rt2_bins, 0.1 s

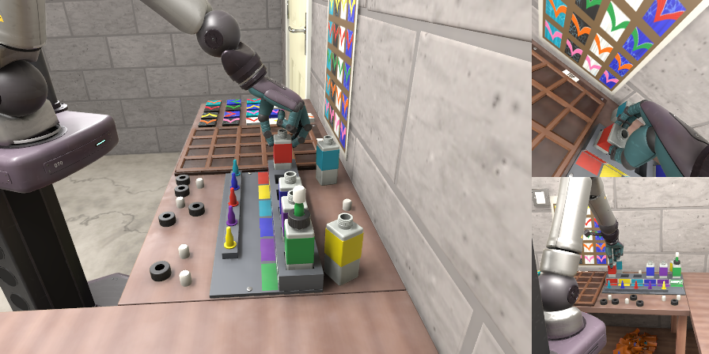R 583 148 87, 0 -2 -100, 93 38 -1, 30, tips 15 23 124, 24 68 125, 6 68 125, -10 43 56, -22 42 51. Base. Camera 797 -510 370, -32 82 -47, 94 34 -4

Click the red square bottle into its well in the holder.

0 128 129 123 128 128 128 215 128 129 128 127 127 127 128 127 128 128 128 128 128 128 128 128 128 128
